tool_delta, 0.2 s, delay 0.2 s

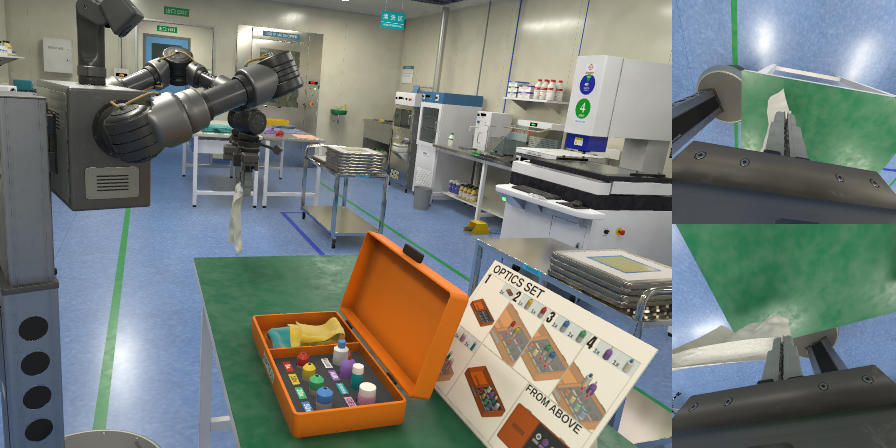R -239 328 1602, 0 100 1, 26 1 -96, 2. L -294 338 1802, 0 100 -1, 97 0 26, 3. Base. Camera 607, 2 25 97, 100 -9 0

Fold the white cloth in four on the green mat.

R522494511500500499498 L507517510500500499502 B500500500
